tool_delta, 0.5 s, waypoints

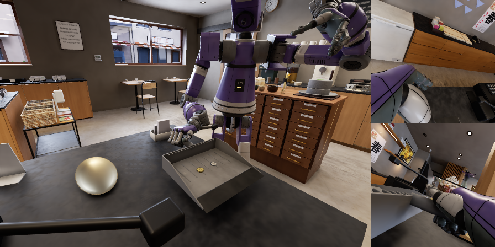R -25 328 558, -29 75 -59, -56 -64 -53, 0, tips 65 96 79, 21 41 78, 5 41 71, -12 44 68. L 370 -70 537, -80 53 -28, -50 -34 80, 96, tips 15 12 123, 21 -106 124, 4 -106 125, -13 -107 122. Camera 388, 1 35 94, 100 -1 0

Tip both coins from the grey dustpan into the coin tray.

R444529500487473527500t499500500i500500496m500502496r500501498 L500500500500500500500
